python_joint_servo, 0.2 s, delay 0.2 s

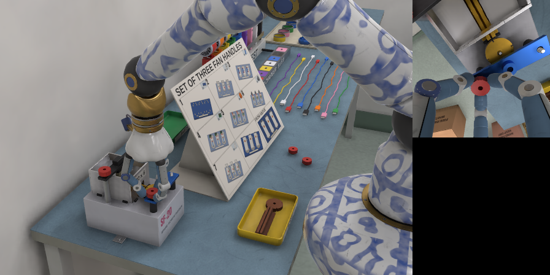R joints -36 44 -37 99 33 48 136, 537 76 129, 0 -1 -100, -88 -47 0, 21, tips 0 -19 146, 15 9 146, -17 9 147. Torso joints 589. Base. Camera 122 797 714, 33 -81 -49, -92 -38 0
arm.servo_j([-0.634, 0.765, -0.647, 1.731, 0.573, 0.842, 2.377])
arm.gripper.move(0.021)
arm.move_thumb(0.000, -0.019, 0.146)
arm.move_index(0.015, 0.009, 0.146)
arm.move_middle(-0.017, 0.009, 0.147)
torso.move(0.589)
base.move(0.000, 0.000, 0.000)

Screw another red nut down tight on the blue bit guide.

arm.servo_j([-0.583, 0.746, -0.574, 1.724, 0.500, 0.830, 2.116])
arm.gripper.move(0.027)
arm.move_thumb(0.000, -0.022, 0.146)
arm.move_index(0.017, 0.011, 0.147)
arm.move_middle(-0.019, 0.010, 0.147)
